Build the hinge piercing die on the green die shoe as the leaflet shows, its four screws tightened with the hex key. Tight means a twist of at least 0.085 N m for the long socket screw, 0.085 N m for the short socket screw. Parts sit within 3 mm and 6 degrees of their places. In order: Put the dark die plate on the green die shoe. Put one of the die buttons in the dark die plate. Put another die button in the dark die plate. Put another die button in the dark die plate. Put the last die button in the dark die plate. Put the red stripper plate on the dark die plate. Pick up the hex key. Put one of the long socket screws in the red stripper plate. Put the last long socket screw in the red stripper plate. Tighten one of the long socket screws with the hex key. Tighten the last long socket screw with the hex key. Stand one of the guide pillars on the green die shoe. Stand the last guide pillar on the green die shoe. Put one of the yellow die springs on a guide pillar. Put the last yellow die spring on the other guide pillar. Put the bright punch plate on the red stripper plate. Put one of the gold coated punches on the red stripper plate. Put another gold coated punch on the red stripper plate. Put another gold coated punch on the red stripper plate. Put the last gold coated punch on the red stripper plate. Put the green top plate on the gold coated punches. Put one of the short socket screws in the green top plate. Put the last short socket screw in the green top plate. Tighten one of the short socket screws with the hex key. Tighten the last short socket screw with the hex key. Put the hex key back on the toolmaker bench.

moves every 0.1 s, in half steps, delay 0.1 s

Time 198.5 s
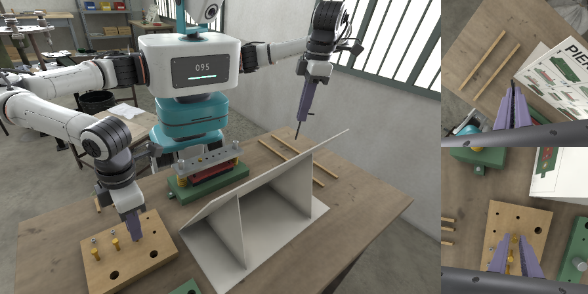C535 R452622332500600500559500419021e385551365 L562579403500600500486500401004e599532465

hold
hold
R500496500
R500476500
R503452504
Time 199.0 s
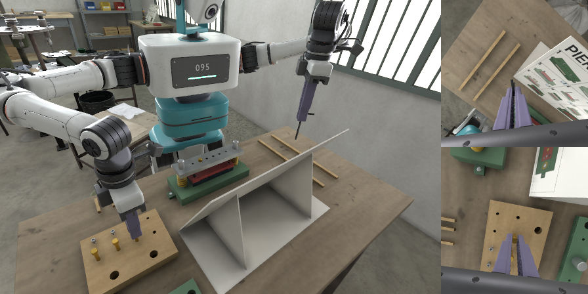C535 R452622333500600500559500419011e385551365 L562579403500600500486500401004e599532465

R514438520
R532434541
R551444566
R564456584e536472487
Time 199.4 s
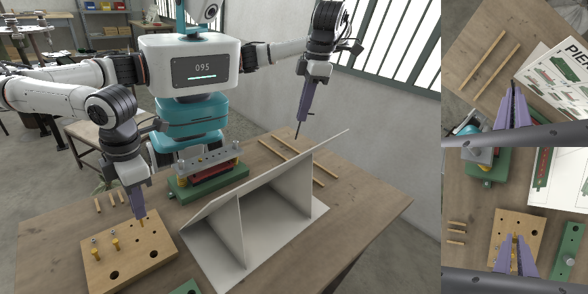C535 R457608339500600499559499419011e386547365 L562579403500600500486500401004e599532465

R570466593e546470485
R572470594e554466486
R572472594
R572470594
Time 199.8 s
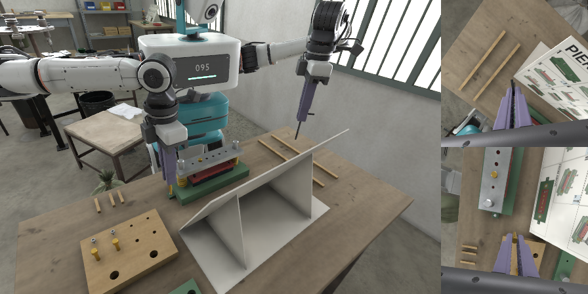C535 R470601356499600499559500419011e396540362 L562579403500600500486500401004e599532465

R572470594
R572472594
R572472594
R570474593e590460512
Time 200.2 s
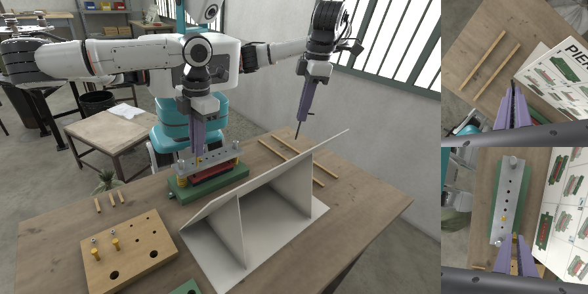C535 R486595377499600499559500419011e414533360 L562579403500600500486500401004e599532465

R565490586
R556506573
R537522546 L500500500
R516532521
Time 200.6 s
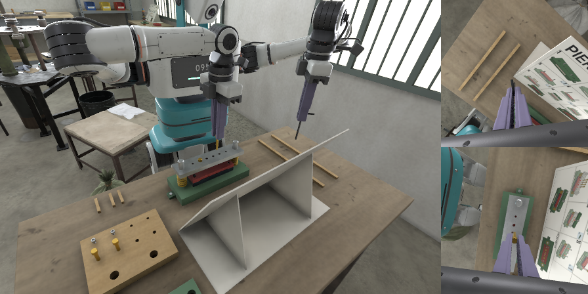C535 R500592396499600499559500419011e433526363 L562579403500600500486500401004e599532465

R503524506
hold
hold
hold
R500506498
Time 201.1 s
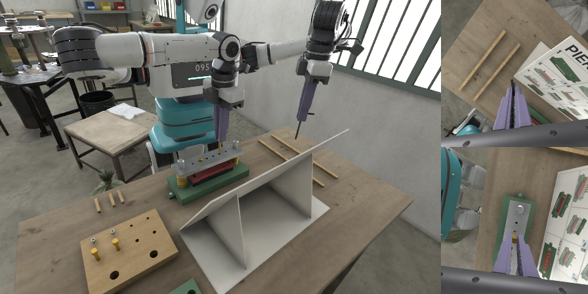C535 R502597399500600500559500419011e436528363 L562579403500600500486500401004e599532465

R500510498
R500514500
R500514500
hold
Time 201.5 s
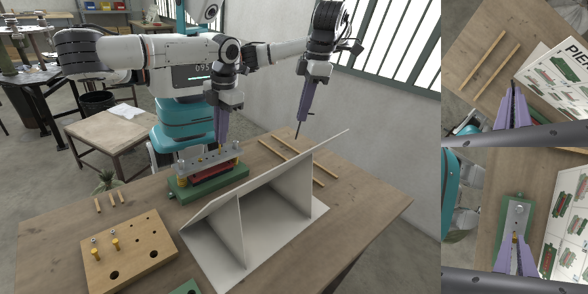C535 R502598399500600500559500419011e436529363 L562579403500600500486500401004e599532465

R500502500
hold
hold
R500524500
R500546500
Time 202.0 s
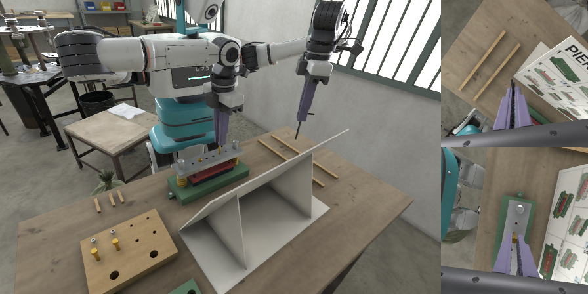C535 R502600399500600500559500419011e437529363 L562579403500600500486500401004e599532465

R500552500
R500542500
R500524500
hold
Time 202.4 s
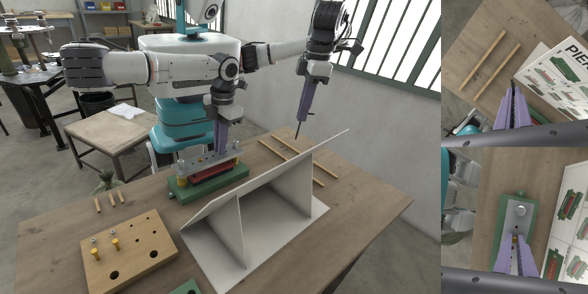C535 R502609399500600500559500419011e438534361 L562579403500600500486500401004e599532465

hold
R500504500500500500518
hold
hold
hold
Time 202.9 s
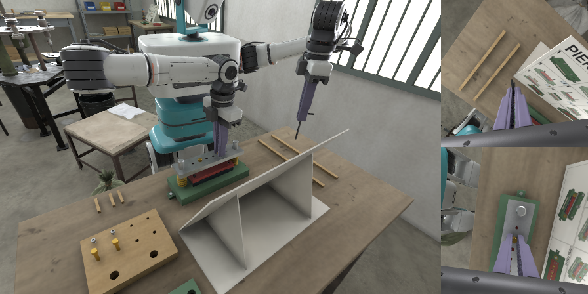C535 R502610399500600500559500419017e438535361 L562579403500600500486500401004e599532465

hold
hold
R500496500
R500474498
R495450493
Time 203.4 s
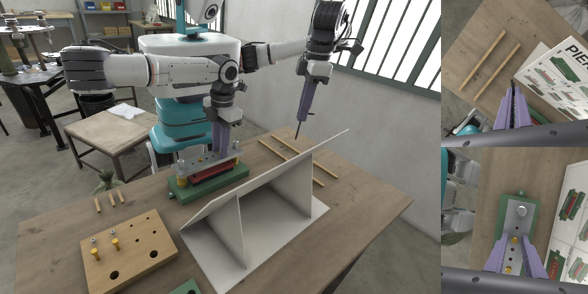C535 R502610399500600500559500419029e438535361 L562579403500600500486500401004e599532465

R476444472e458472502
R455450445
R435472423
R424496408
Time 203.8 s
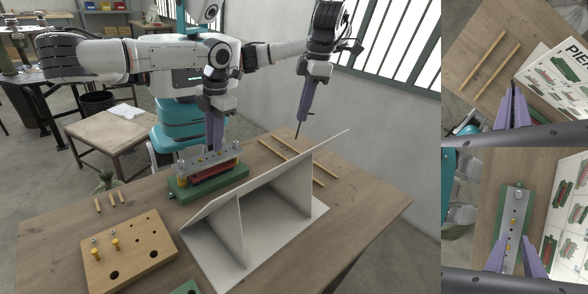C535 R497599392500600500559500419029e429530361 L563579403500600499486499401004e599532465

R421514403
R421522403
R421526405e408530511
R421526405e416524518
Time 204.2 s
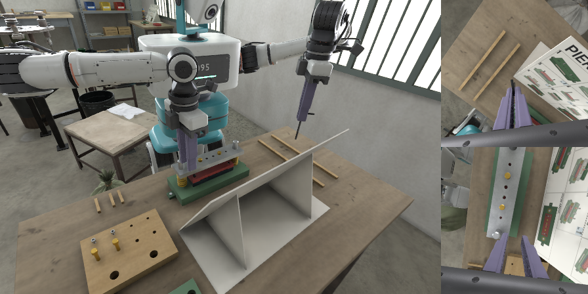C535 R478602369500600500559500419029e406537360 L562579403500600499486499401004e599532465

R421526405
R421526405
R421526405
R422526407
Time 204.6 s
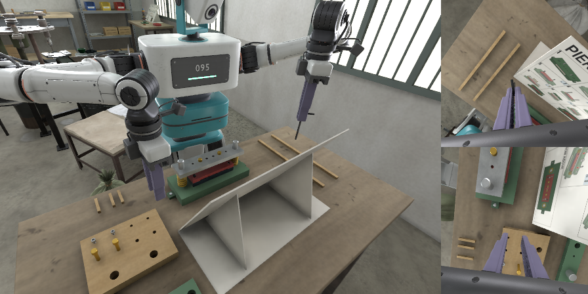C535 R461607348500600501559500419029e389543364 L562579403500600499486500401004e599532465

R424528408
R431528415
R452530440e487510506
R473530464e494502503
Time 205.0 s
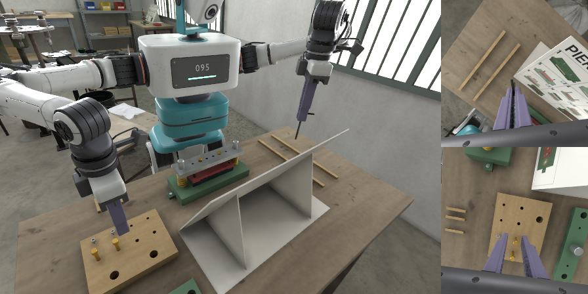C535 R445614329500600501559500419029e381549367 L562579403500600499486500401004e599532465

R489518484e500500500
hold
hold
hold
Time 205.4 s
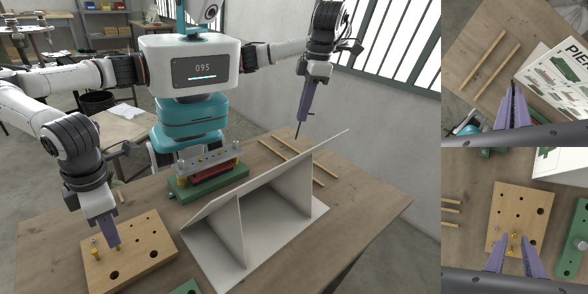C535 R443617326500600500559500419029e380549368 L562579403500600500486500401004e599532465

hold
hold
R502520500
R502536502
R502526502
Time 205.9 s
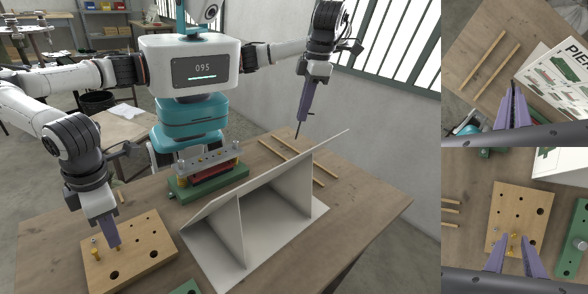C535 R443617326500600500559500419029e380549368 L562579403500600500486500401004e599532465

R500508500
hold
hold
R500500500500500500471
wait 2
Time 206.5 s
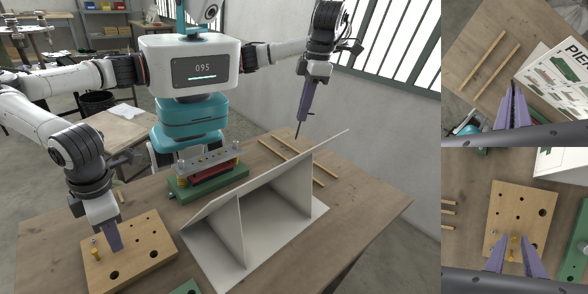C535 R443622326500600500559500419029e380551368 L562579403500600500486500401004e599532465

hold
hold
hold
R500496500
R500476500
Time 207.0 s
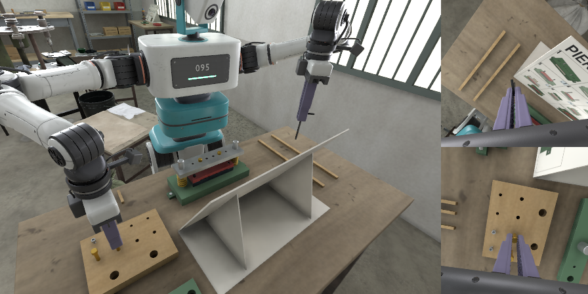C535 R443622326500600500559500419011e380551368 L562579403500600500486500401004e599532465

R503452504
R514438520
R530436539
R549444564
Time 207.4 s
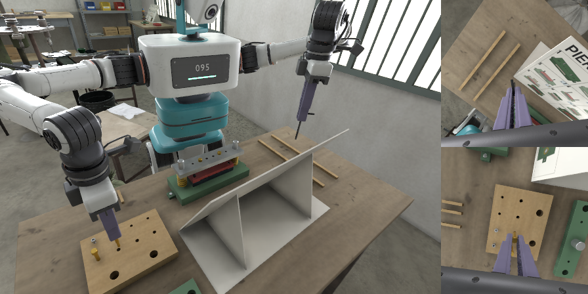C535 R444613328500600500559500419011e380548368 L562579403500600500486500401004e599532465

R564456584
R570464593e530470488
R571468595
R571470595
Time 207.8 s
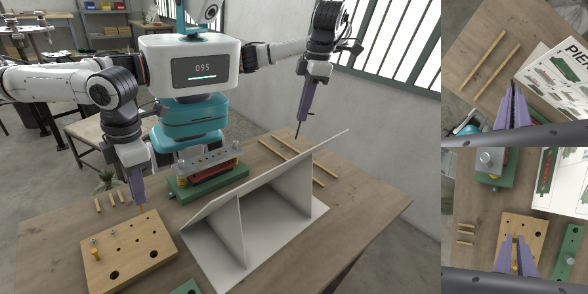C535 R455603342500600499559499419011e385543366 L562579403500600500486500401004e599532465

R572472594
R572472594
R571472595
R571472595e578458494
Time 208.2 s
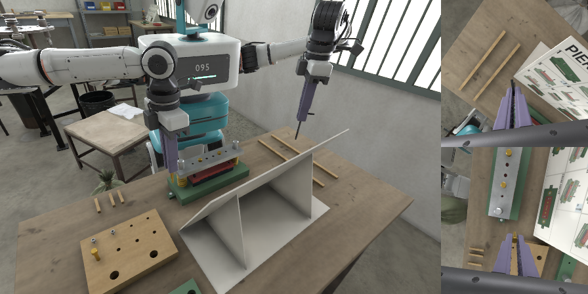C535 R472596366499600499559500419011e398536362 L562579403500600500486500401004e599532465

R570476593e583456499
R567488585
R556506573
R535524544
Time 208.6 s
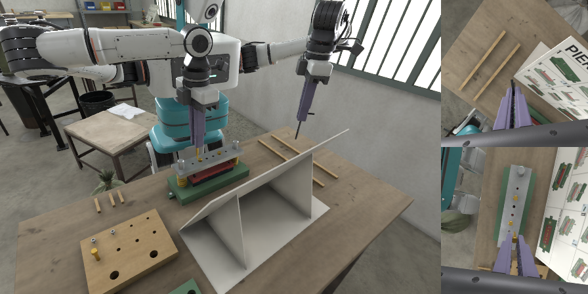C535 R486591384499600499559500419011e417528362 L562579403500600500486500401004e599531465

R516532519
R505522505
hold
hold
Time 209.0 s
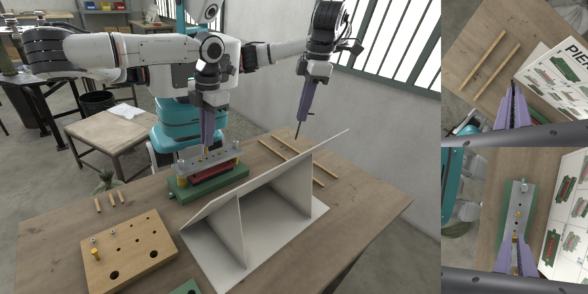C535 R492596392500600500559500419011e424528361 L562579403500600500486500401004e599532465

hold
R500506498
R500510500
R500514500
